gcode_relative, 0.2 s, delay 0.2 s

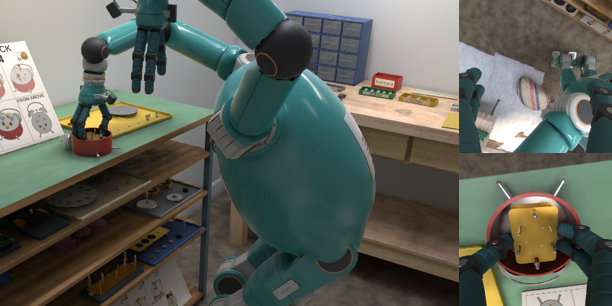R 518 -46 49, 4 7 -100, 45 89 8, 53, tips 0 -36 146, 12 34 146, -12 34 146. L 248 362 328, 0 0 -100, 0 -100 0, 126, tips 0 75 145, 12 -74 147, -12 -74 147. Base. Camera 14 1334 559, 8 -93 -36, -99 -11 6

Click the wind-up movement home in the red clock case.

T1 G91 G1 X-0.1 Y0.0 Z5.9 A0.0 B0.0 C0.0 S55.8
T1 M100 (middle) 0.0 0.9 -0.1
